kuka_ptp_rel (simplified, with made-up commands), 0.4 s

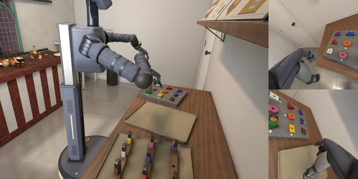R joints 66 29 -83 124 30 -101 68, 459 -72 163, 5 -25 -97, 98 22 0, 72, tips 15 -12 123, 16 106 124, 6 43 75, -10 40 66, -22 39 60. L joints 52 82 -51 140 51 -87 78, 419 330 242, 0 0 -100, -92 -38 0, 51, tips 15 -13 124, 24 -79 125, 6 -80 125, -10 -40 66, -21 -39 60. Torso joints 703. Base. Camera 237 -1157 597, 7 92 -39, 100 -6 5

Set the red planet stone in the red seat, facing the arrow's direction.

R: PTP_REL {A1 -0.49, A2 1.28, A3 0.62, A4 0.45, A5 -0.09, A6 -1.05, A7 1.11}
R: GRIP(56.7)
R: SET_thumb({thumb_x -0.1, thumb_y 11.4, thumb_z 1.5})
R: SET_index({index_x -0.9, index_y -11.1, index_z 2.0})
L: PTP_REL {A1 0.03, A2 -0.06, A3 0.01, A4 0.04, A5 0.00, A6 -0.10, A7 0.03}
L: GRIP(51.6)
